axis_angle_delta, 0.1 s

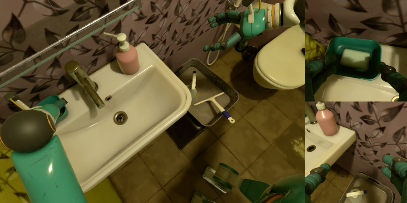R 501 -399 952, 78 21 -58, 26 -97 0, 93, tips 0 -56 146, 12 55 147, -12 54 147. L 805 86 913, 61 -4 -79, -19 -98 -10, 71, tips 0 44 145, 12 -43 147, -12 -43 147. Camera 449 24 1360, 21 -29 -93, -85 -52 -3

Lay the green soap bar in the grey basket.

right position: 0.0 0.0 0.0; gripper: 9.3; thumb: 0.0 0.0 0.0; index: 0.0 0.0 0.0; middle: 0.0 0.0 0.0
left position: 0.5 0.0 -0.5; rotation: 0.00 0.00 -1.00 2.2; gripper: 7.1; index: 0.0 0.0 0.0; middle: 0.0 0.0 0.0
